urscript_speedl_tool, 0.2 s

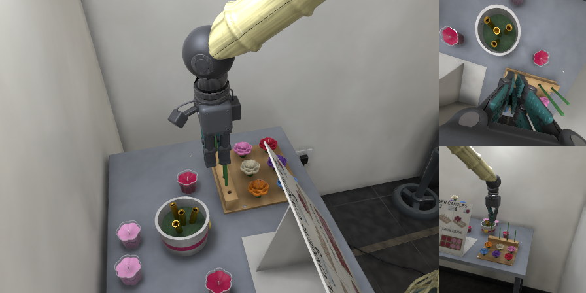R -28 508 562, 1 100 1, -21 -1 98, 5. Camera 671, -3 65 76, 100 4 0

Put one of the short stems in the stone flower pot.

speedl(in_tool([0.124, -0.122, -0.107, -0.20, -0.15, 0.00]), a=5)
rq_move(255)
